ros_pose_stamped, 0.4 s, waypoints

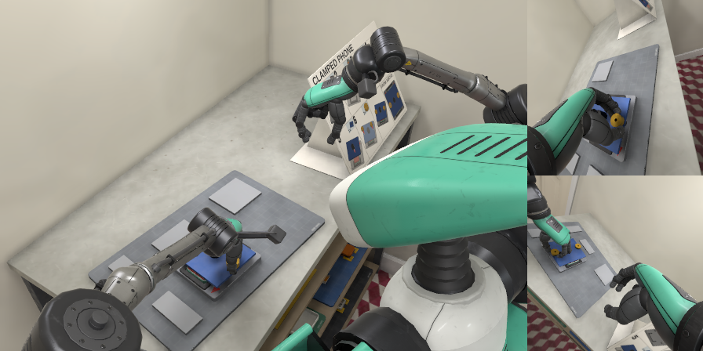R 467 -161 251, 1 0 -100, 84 54 1, 34, tips 15 22 124, 24 71 125, 6 72 125, -10 41 66, -21 39 60. L 455 81 60, -1 0 -100, -76 66 1, 23, tips 15 -29 124, 24 -67 125, 6 -68 126, -10 -40 66, -21 -39 59. Base. Camera -58 425 795, 59 -49 -64, -65 -76 -1
right_pose: {position: {x: 0.4670, y: -0.1605, z: 0.2509}, orientation: {x: 0.480, y: 0.877, z: 0.003, w: 0.003}}
right_gripper: {position: 0.0341}
right_thumb: {thumb_x: 0.0151, thumb_y: 0.0223, thumb_z: 0.1243}
right_index: {index_x: 0.0238, index_y: 0.0713, index_z: 0.1253}
right_middle: {middle_x: 0.0060, middle_y: 0.0715, middle_z: 0.1249}
right_ring: {ring_x: -0.0098, ring_y: 0.0406, ring_z: 0.0660}
right_little: {little_x: -0.0214, little_y: 0.0388, little_z: 0.0596}
left_pose: {position: {x: 0.4545, y: 0.0808, z: 0.0599}, orientation: {x: 0.415, y: -0.910, z: -0.003, w: 0.003}}
left_gripper: {position: 0.0233}
left_thumb: {thumb_x: 0.0146, thumb_y: -0.0289, thumb_z: 0.1244}
left_index: {index_x: 0.0237, index_y: -0.0668, index_z: 0.1252}
left_middle: {middle_x: 0.0063, middle_y: -0.0676, middle_z: 0.1257}
left_ring: {ring_x: -0.0100, ring_y: -0.0399, ring_z: 0.0659}
left_little: {little_x: -0.0214, little_y: -0.0389, little_z: 0.0594}
base: {forward: 0.0000, left: 0.0000, turn_left: 0.000}

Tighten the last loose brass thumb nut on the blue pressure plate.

right_pose: {position: {x: 0.4676, y: -0.1601, z: 0.2513}, orientation: {x: 0.481, y: 0.877, z: 0.003, w: 0.003}}
right_gripper: {position: 0.0339}
right_thumb: {thumb_x: 0.0152, thumb_y: 0.0217, thumb_z: 0.1243}
right_ring: {ring_x: -0.0099, ring_y: 0.0404, ring_z: 0.0650}
right_little: {little_x: -0.0212, little_y: 0.0388, little_z: 0.0597}
left_pose: {position: {x: 0.4547, y: 0.0796, z: 0.0600}, orientation: {x: 0.389, y: -0.921, z: 0.000, w: 0.002}}
left_gripper: {position: 0.0066}
left_thumb: {thumb_x: 0.0164, thumb_y: -0.0373, thumb_z: 0.1226}
left_index: {index_x: 0.0236, index_y: -0.0648, index_z: 0.1251}
left_middle: {middle_x: 0.0063, middle_y: -0.0631, middle_z: 0.1238}
left_ring: {ring_x: -0.0100, ring_y: -0.0399, ring_z: 0.0629}
left_little: {little_x: -0.0204, little_y: -0.0389, little_z: 0.0564}
base: {forward: 0.0004, left: 0.0001, turn_left: 0.000}
